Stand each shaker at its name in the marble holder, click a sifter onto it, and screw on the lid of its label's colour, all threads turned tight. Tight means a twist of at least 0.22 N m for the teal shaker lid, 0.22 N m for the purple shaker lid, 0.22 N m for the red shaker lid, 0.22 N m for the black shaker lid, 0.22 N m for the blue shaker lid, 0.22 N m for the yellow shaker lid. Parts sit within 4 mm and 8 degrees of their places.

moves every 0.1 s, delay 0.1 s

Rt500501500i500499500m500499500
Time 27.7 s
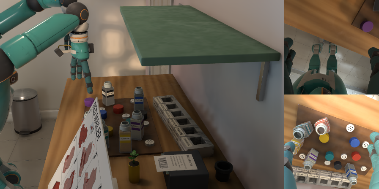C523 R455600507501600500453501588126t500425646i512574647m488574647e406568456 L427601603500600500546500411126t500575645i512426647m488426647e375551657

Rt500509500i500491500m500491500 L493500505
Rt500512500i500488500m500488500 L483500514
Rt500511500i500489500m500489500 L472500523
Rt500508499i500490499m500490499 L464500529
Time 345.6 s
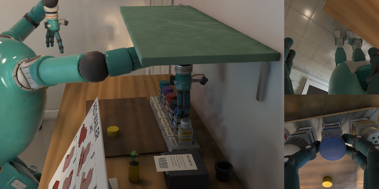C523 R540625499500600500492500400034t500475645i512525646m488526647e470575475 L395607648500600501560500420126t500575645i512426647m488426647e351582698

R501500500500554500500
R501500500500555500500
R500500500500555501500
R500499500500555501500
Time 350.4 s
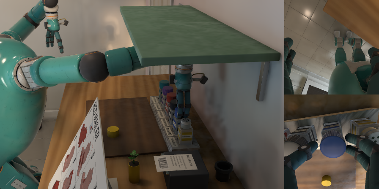C523 R540624499500600500514500401047t500467645i512531647m488531647e470575475 L395606648500600501560500420126t500575645i512426647m488426647e350581698

R499500499501445500500
R500500499501446500500
R500500500501447500500
R500500500500456500500
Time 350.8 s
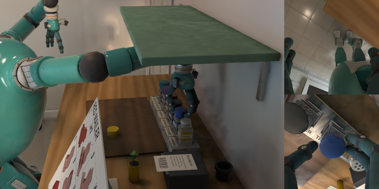C523 R540624499500600500582500443047t500467645i512531647m488531647e470576475 L395607648500600501560500420126t500575645i512426647m488426647e350582698

R500501499500468499500
R500501500500483499500
R500500500500494500500
hold
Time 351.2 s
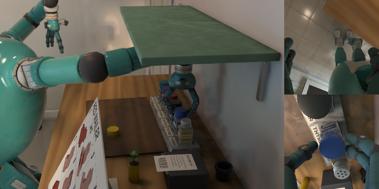C523 R540625499501600500599499489047t500467645i512531647m488531647e470576475 L395607648500600501560500420126t500575645i512426647m488426647e350582698

R500500500
Rt500503501i500496500m500495500
Rt500504501i500495500
R500501500t500505500i500495500m500494500
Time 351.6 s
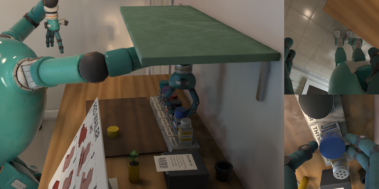C523 R540625499500600500599500490044t500468645i512530647m488529647e470576475 L395607648500600501560500420126t500575645i512426647m488426647e350582698

Rt500505500i500495500m500494500
Rt500506500i500495500m500499500
Rt500501500i500495500
R500500500500503500500t500507498i500495499m500493498
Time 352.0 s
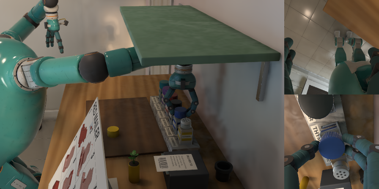C523 R540625499500600500599500489037t500472646i512525647m488527647e470576475 L395607648500600501560500420126t500575645i512426647m488426647e350582698

R500501500500517500500t500520493i500485495m500482495
R500501500500533501500t500531486i500477491m500474491
R500500500500544501500t500534484i500474490m500472489
R500500501500551501500i500474490m500472489
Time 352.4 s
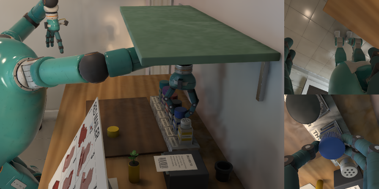C523 R540625499500600500590500457033t500474645i512524646m488525647e470576475 L395607648500600501560500420126t500575645i512426647m488426647e350582698

R500500501500554501500
R500500501499555501500
R500500501499555501500
R500500501500555500500
